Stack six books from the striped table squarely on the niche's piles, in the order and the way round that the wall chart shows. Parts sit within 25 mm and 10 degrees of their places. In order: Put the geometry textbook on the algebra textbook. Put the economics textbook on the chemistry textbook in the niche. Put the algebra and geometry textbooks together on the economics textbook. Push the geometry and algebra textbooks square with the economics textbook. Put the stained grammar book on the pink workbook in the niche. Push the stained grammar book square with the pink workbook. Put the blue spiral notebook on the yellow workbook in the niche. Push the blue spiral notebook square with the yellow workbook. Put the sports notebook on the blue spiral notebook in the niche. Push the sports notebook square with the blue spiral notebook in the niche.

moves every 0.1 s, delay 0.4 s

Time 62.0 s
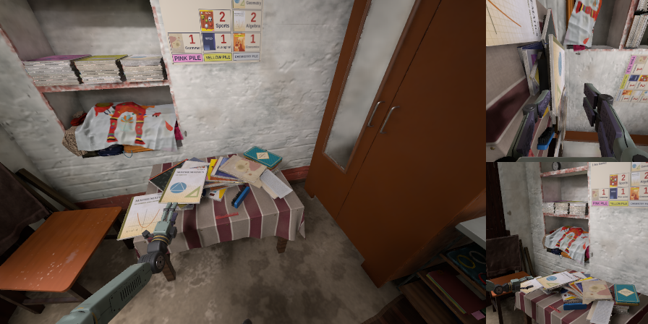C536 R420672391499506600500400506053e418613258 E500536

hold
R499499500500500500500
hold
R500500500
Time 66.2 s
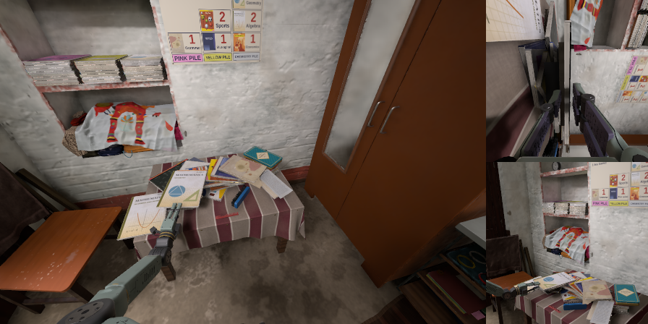C536 R418681403498500600500400500020e425621274 E500536

hold
hold
R500500500500500500480
hold
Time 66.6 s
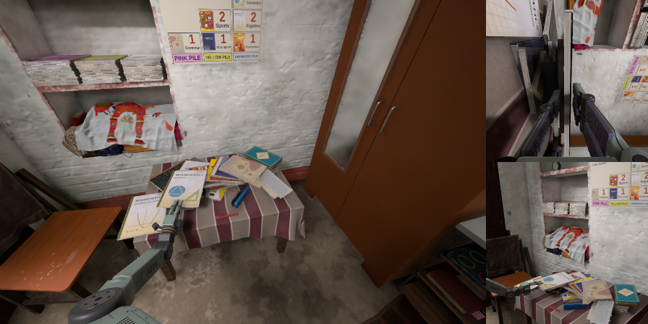C536 R418681409499500600500400500020e428622279 E500536

hold
hold
hold
hold
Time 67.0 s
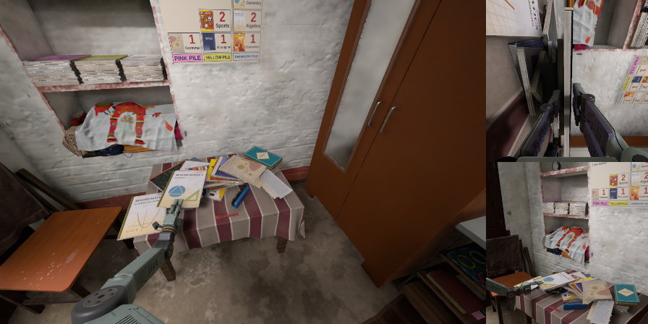C536 R418681410499500600500400500019e428622280 E500536

hold
hold
R500490494
R499480488
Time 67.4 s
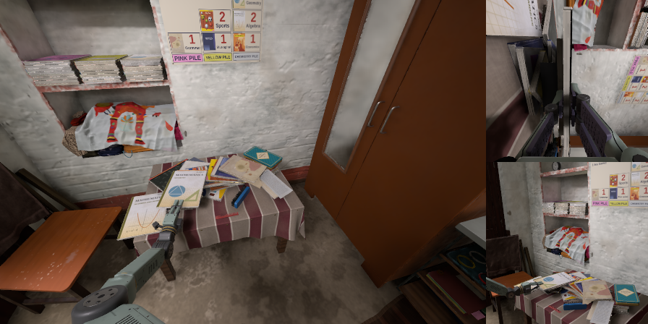C536 R418681410499500600500400500009e428622280 E500536

R489479482500498499500
R479484477502497500500
R470492471503497500500
R465496468503496500500
R463499467502495500500
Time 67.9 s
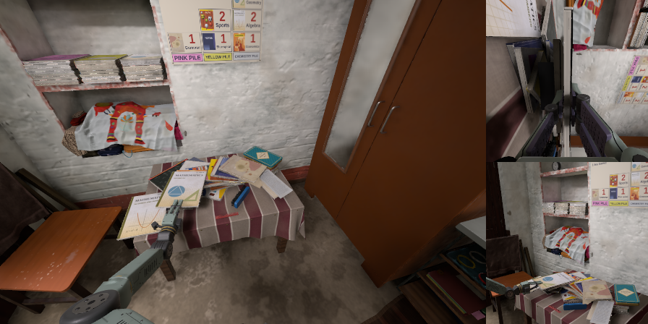C536 R419678407498502600500400502009e425619276 E500536

R464500468502495501500
R463500467502495501500
R464500468502495500500
R462500466502495500500e498502478
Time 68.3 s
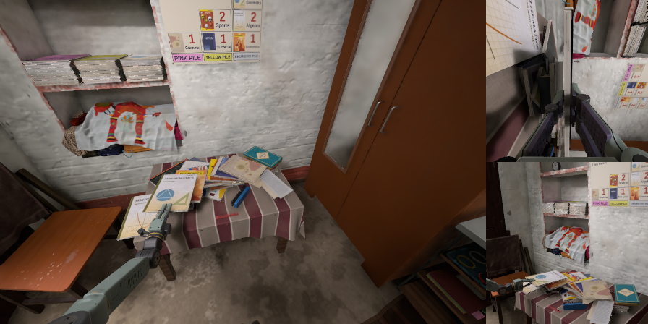C536 R407675395493502600500400502009e420615265 E500536

R463500467502495500500e501506477
R464500468502495500500e501504480
R466500469502495501500
R479499481502497501500
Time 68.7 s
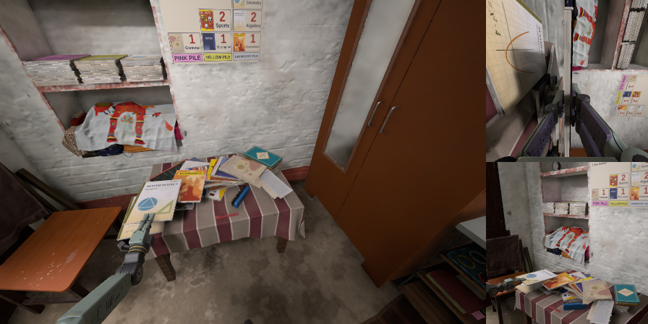C536 R392675381486502599500400502009e418613256 E500536

R492499493
hold
hold
hold
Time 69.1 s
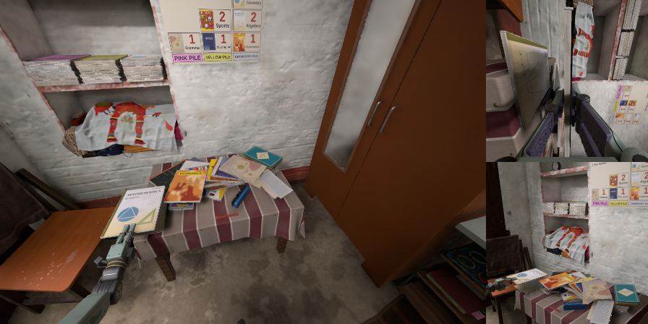C536 R376676367480502598500400502009e417613247 E500536

R500499500503500500500
R500508500
R501526500e512526508
R503538500502499501500e517535513
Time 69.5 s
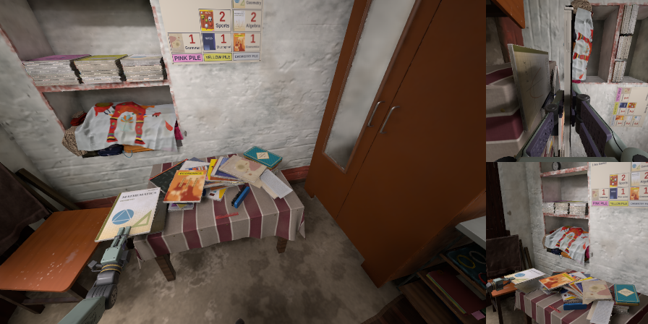C536 R374676365479502598500400502009e417613246 E500536

R505540500e518533517
R508534501e517526517
R512527502e515520512
R512520502e512516509
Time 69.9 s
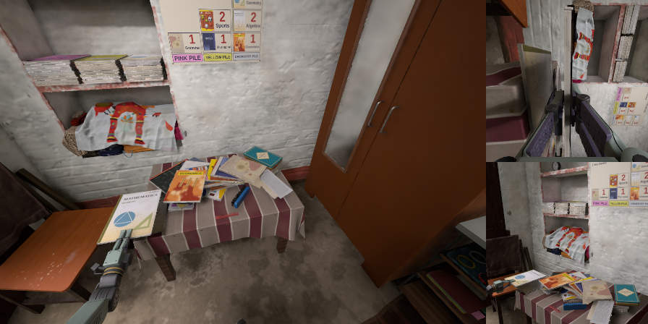C536 R375683365479501598500400501009e419617249 E500536

R507514502e509511508
R503508500500500500515e506507505
R501504500
hold
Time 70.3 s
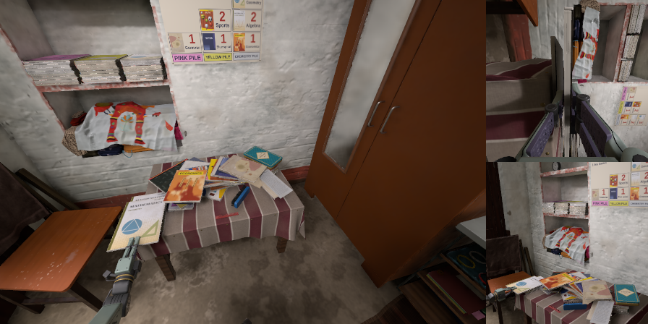C536 R379697366478500598500400500009e426629255 E500536

hold
hold
hold
hold
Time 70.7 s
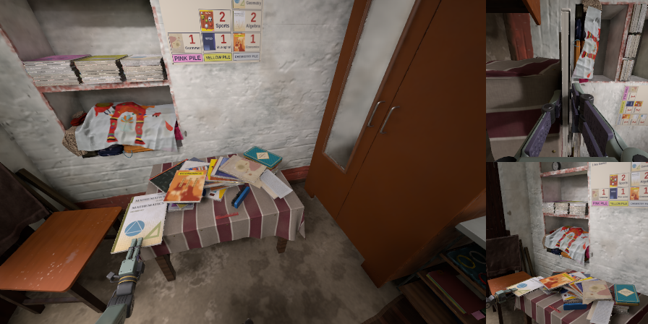C536 R379700366478500597500400500021e428632258 E500536

hold
R504501482500500500506e499501477
R509500466500500500510e497500457
R514493465500499500500e497497450
R520486477500498500500
R528478492500496500500
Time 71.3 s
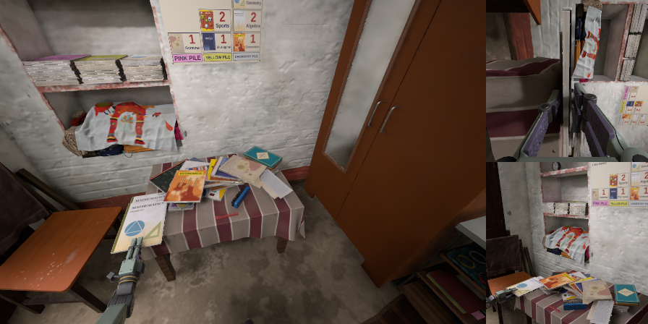C536 R380700366478500598500400500024e428632258 E500536

R534473506500495500500
R538476517500494500500
R538484523500494500500
R539491529501494500500
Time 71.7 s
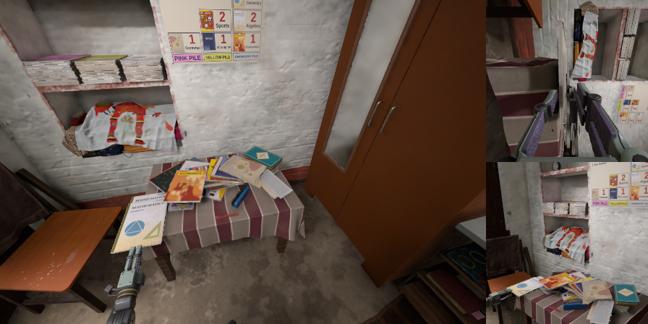C536 R387697354475501597500400501034e427631239 E500536

R539495532501494501500e542544510
R540497534500493501500e548545517
R539497534500493500500e547539522
R539498533500493500500
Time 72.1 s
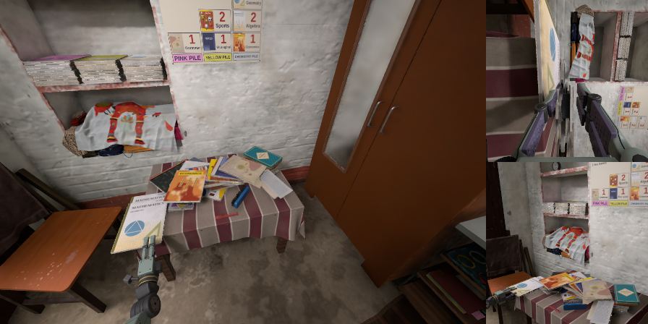C536 R403688362466501594499400501034e435639227 E500536

R539498533500493501500
R541497535500493501500
R539497534500493500500
R535498529500494500500
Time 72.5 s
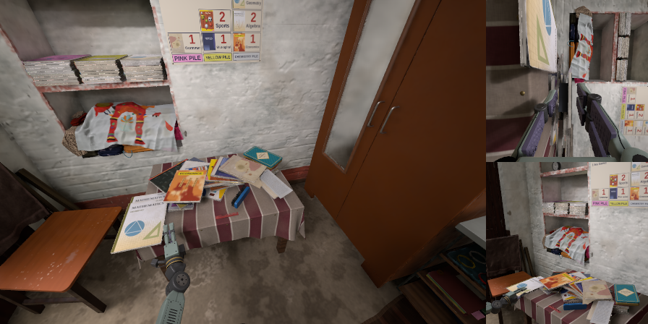C536 R419686376457501590499400500034e454657234 E500536

R532499526500495500500e534509529
R529499524500495501500e521504529
R529500524500495501500e497495532
R530498526500495501500e487490537
